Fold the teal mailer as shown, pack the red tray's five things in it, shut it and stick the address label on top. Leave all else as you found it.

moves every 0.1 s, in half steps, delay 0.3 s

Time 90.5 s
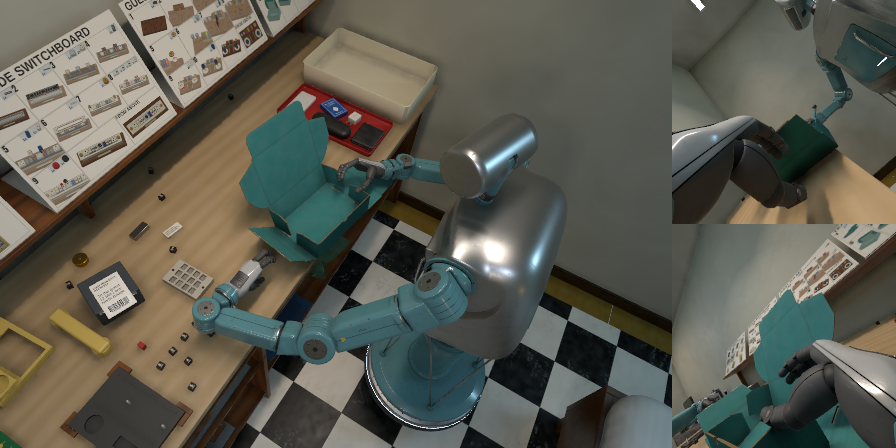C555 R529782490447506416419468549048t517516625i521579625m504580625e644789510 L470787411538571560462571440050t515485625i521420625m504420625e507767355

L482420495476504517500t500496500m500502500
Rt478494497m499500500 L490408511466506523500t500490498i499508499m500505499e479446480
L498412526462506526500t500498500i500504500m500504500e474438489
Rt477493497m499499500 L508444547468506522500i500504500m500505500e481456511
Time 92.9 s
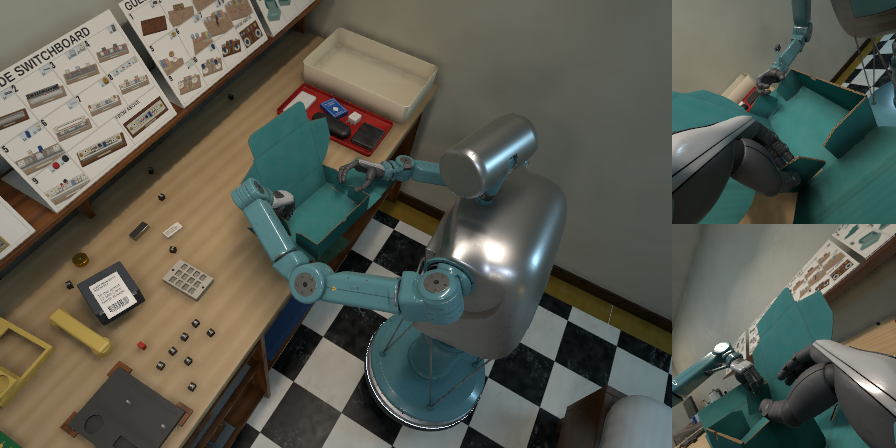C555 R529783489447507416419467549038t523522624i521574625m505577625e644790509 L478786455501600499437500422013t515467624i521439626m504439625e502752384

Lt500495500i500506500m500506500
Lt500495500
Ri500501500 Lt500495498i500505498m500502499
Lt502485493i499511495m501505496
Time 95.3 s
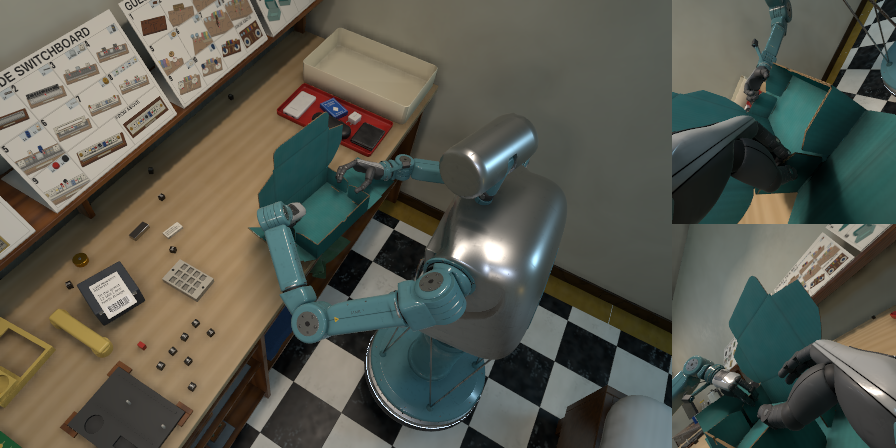C555 R528783490447506415417475550048t521516624i521579626m504579625e644789511 L483790452475595519438500422000t515461624i521449625m505448624e504764365

Lt500501500i501499500m499499500
R501518498t477493496 Lt500502500i500498500m499498500
Rt477493496 Lt500502499m499497499
Rt477494496 Lt500505500i500492500m499493500
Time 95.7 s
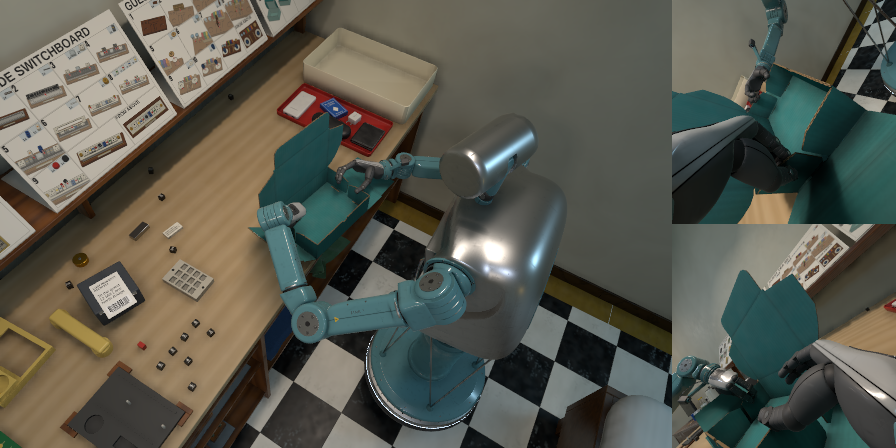C555 R528783490448507415416481550050t519514625i521579626m504579625e645785515 L483790452475595519438500422000t515462624i521448626m504448625e504764364

Rt477495497m499501501 Lt500508500i500490500m500491500
Lt500506501i500492500
Rt477496496 Lt500502501
Rt477497496 L500494500t500501500i500498499m501498500
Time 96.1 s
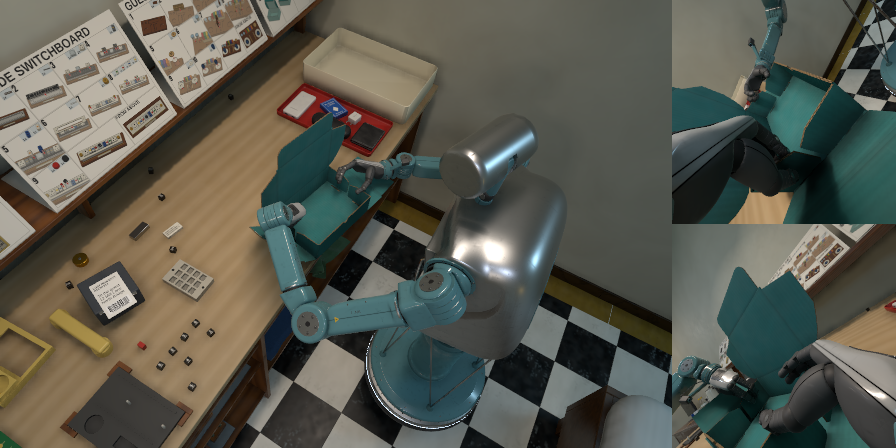C555 R528783490448507415416481550052t516512624i521579626m505579625e645785515 L483790452475595519438500422008t515466624i521443626m503442625e504764365

Rt477498496m499500500 L506464496t500502500i500497500m501497501
L508432488501500498500t500501500i500498500m501498501
Rt477498496 L503422472504500493500t500504500i500496500m500496500
Rt477499496 L489430452506500488500t500502500i500498500m500498500
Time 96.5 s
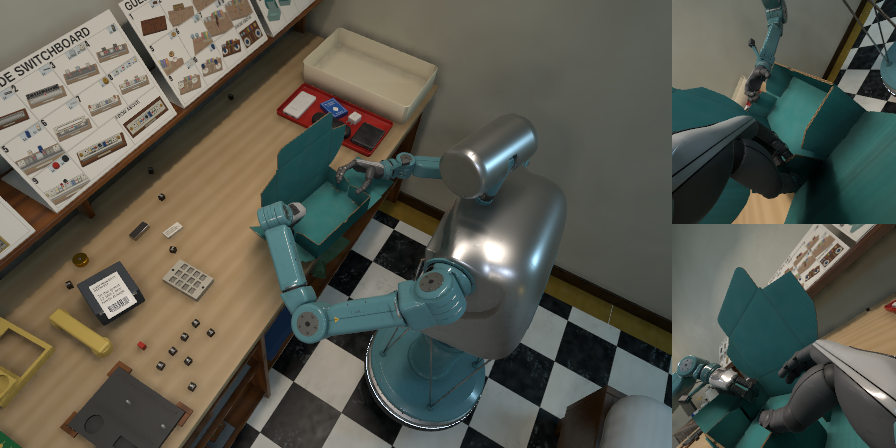C555 R528783489448507415416481550052t516512625i521579626m505580626e645785515 L483789451475595519438500422018t515470625i521437625m504436625e504764364

L468444423513500480500t500504500i500496500m500496500
L450456400519502472500t500502500i500498500m500498500
Rt477499496 L441462391521502468500t500504500i500496500m500496500
Rm499499499 L440464393519502467500t500502500i500498500m500498500
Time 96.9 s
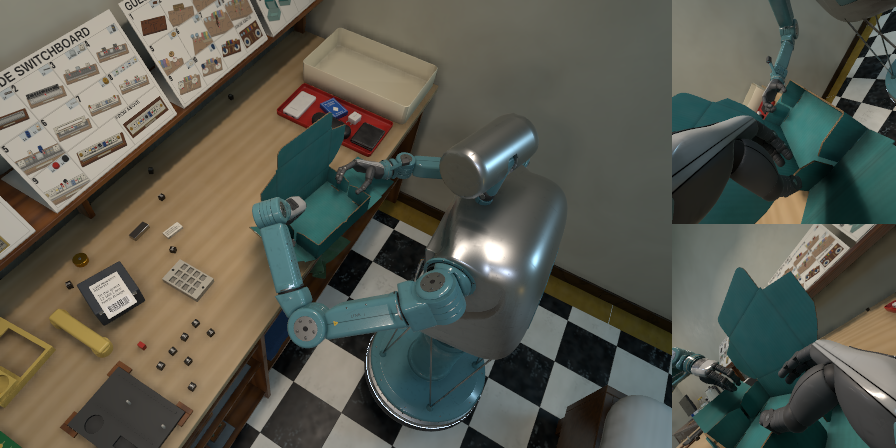C555 R528783489448507415416481550052t516513625i521579626m504580626e645785515 L483773443481595523438507422025t515473624i521433625m504433625e502759360

Rt477500496 L446478400520500465500t500504500i500496500m500497500
L451500412523500464500t500502500i500498500
L461542435524502463500t500504500i500496500m500496500
L474578459525502461500i500498500m500498500
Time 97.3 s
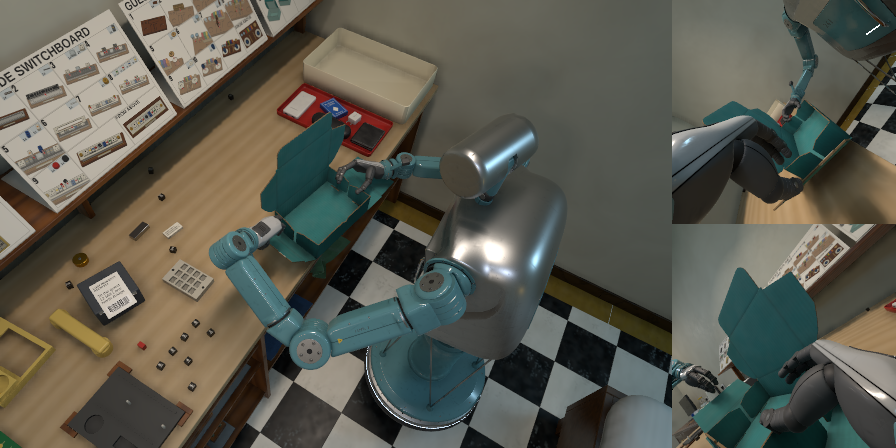C555 R528783489448507415416481550051t516513624i521579626m504580626e645785516 L473764423501593536441530425032t515476624i521430625m504429625e503756348

L484594478524502463500t501505500i500496500m500496500
L495594493519500467500t501502500i500498500m500498500
L512576515510500480500t500506500i500495500m500495500
L524556532m500496500
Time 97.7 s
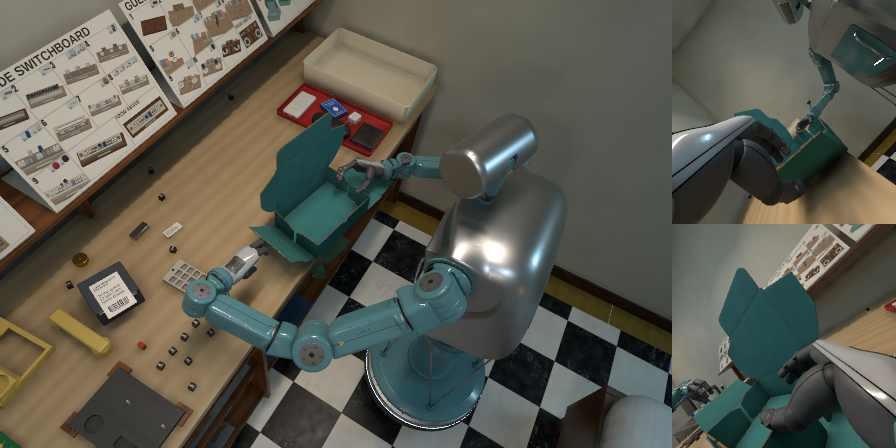C555 R528783489448507415416481550050t516514624i521579626m504579625e645785516 L466773408529579555455561435039t515480624i521426625m504426625e504758347

L518532527
Rt476500495
Rm500499501
hold
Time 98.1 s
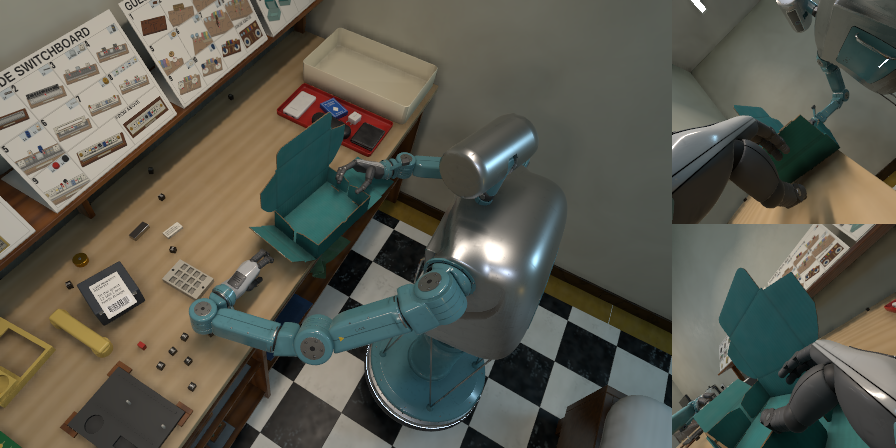C555 R528783489448507415416481550050t516514624i521579626m504579625e645785516 L469787411538570560462571440049t515486624i521421625m504421625e505764354

L499502502
R496522503
R495522504504500506500t476498496
R495522504
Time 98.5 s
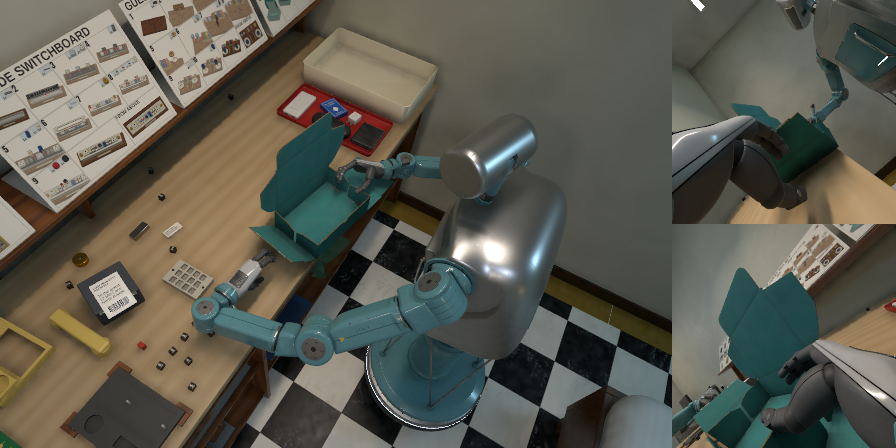C555 R528783489448507415416481550049t515515624i521579626m504579626e645785516 L470787412537571560462571440051t515486624i521421625m504420625e506765354

R495522506
R495522504504502505500
Rt476499496m500500499
hold
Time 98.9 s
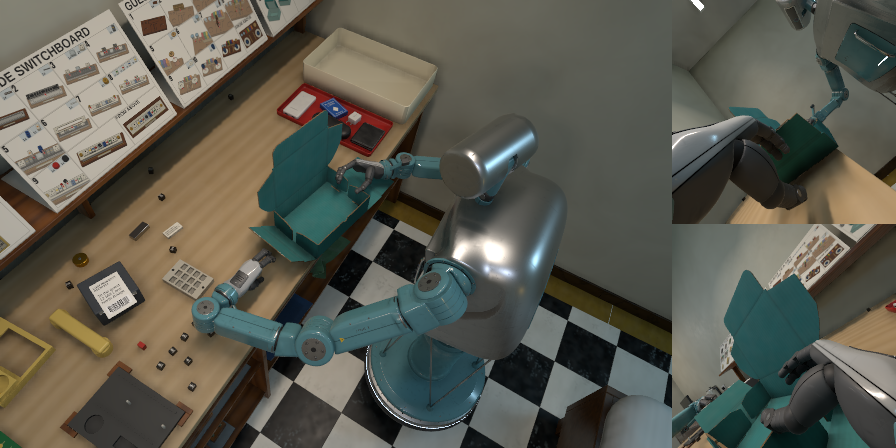C555 R528783490448506415416480550050t516514624i521579626m504579626e645786515 L470787412537571560462571440051t515486624i521421625m504420625e506765353

Rt477498497
Rm501501500 L498502504t500502500i500498500m500498500
L503500515501502498500i500497500
L510496528i500498500
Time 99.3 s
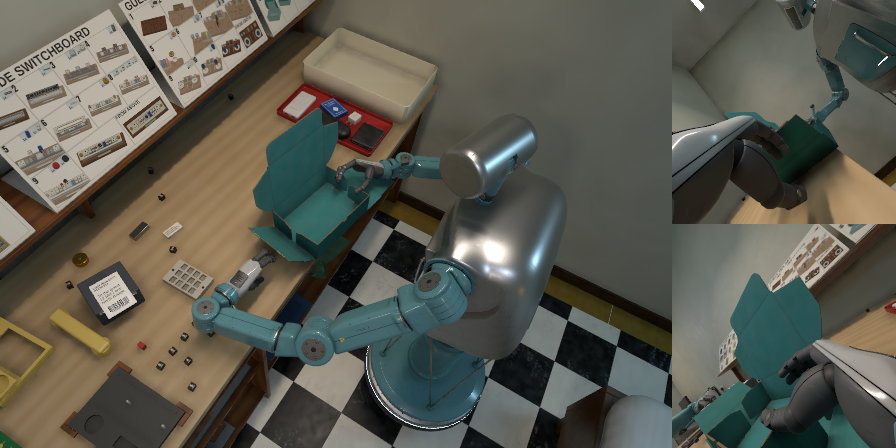C555 R528783490447506415416480551049t516514624i521579626m504579625e644786515 L470787412537571560462571440051t515486624i521421625m504420625e506765353

L513494531500502500500t501504500i500496500m500496500e503506499
Rt477498496m499500500 L514496530500504500500t501502500i500498500m500497500
L514500534500504500500t500505500i500495500m500495500
Rt478498496 L515504541500504500500
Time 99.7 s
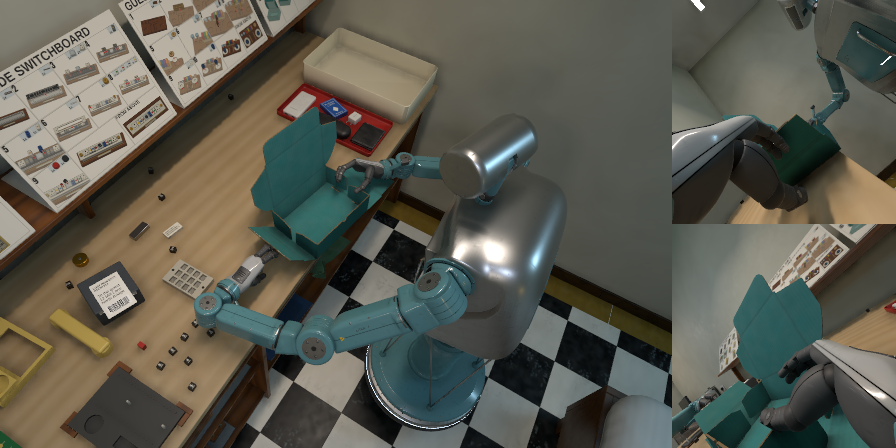C555 R528783490447506415416480551050t516514625i521579626m505580625e644786515 L472786415538570560462571441055t515488624i521418625m504419625e507766354

L517498549500508500500t500503500m500497500
L517486554500510500500
Rm500499500 L516472556500510500500
Rm500499501 L514460552500508500500m500499500
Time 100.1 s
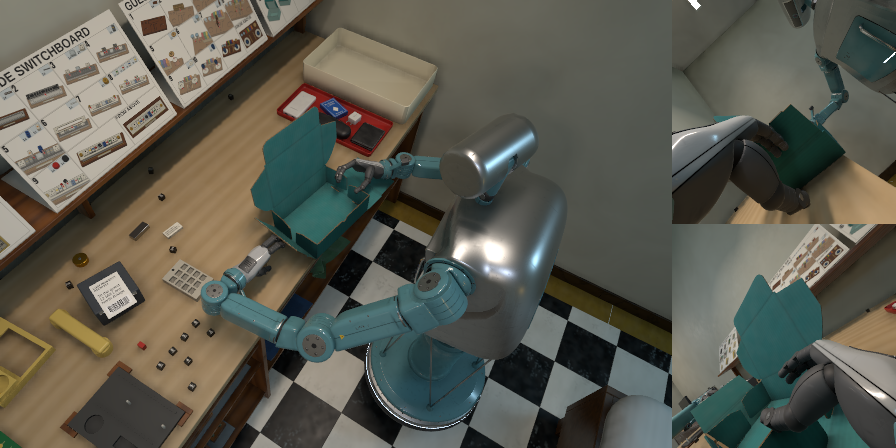C555 R528783490447506415416480551050t516515625i521579626m504580625e644786515 L475786422540571559460571442063t515492625i521414625m504414625e507767356

R499524502502500501500t478497497 L516462553
R500524500499500497500t479497497 L519474555500504500500
R501526498498500495500 L524488555
R501526498498500495500 L527500552
